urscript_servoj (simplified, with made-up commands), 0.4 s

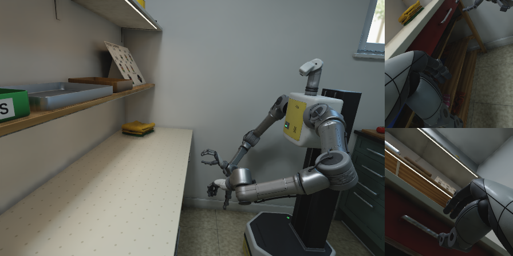R joints 21 30 -65 67 -100 -80 143, 619 -171 718, 99 -4 -12, 12 0 99, 38, tips 14 24 134, 25 78 135, 7 78 135, -11 78 131. L joints 32 71 -63 90 -58 27 113, 555 303 705, 8 -11 -99, -54 83 -14, 78, tips 11 -4 134, 25 -98 135, 7 -98 135, -11 -99 131. Torso joints 644. Base. Camera 722 1230 1313, -1 -97 -26, -100 -1 7
right: servoj([0.3684, 0.5271, -1.1349, 1.1661, -1.7432, -1.3944, 2.4899])
right: rq_move(163)
right: set_thumb([0.014, 0.024, 0.134])
right: set_index([0.025, 0.078, 0.135])
right: set_middle([0.007, 0.078, 0.135])
right: set_ring([-0.011, 0.078, 0.131])
left: servoj([0.5655, 1.2362, -1.1047, 1.5758, -1.0078, 0.4685, 1.9653])
left: rq_move(63)
left: set_thumb([0.011, -0.004, 0.134])
left: set_index([0.025, -0.098, 0.135])
left: set_middle([0.007, -0.098, 0.135])
left: set_ring([-0.011, -0.099, 0.131])
set_torso([0.644])
set_base([0.000, 0.000, 0.0000])

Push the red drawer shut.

right: servoj([0.2938, 0.5772, -1.1463, 1.3185, -1.7437, -1.3974, 2.4066])
right: set_index([0.025, 0.079, 0.135])
right: set_middle([0.007, 0.078, 0.136])
left: rq_move(62)
set_base([0.000, 0.000, 0.0001])
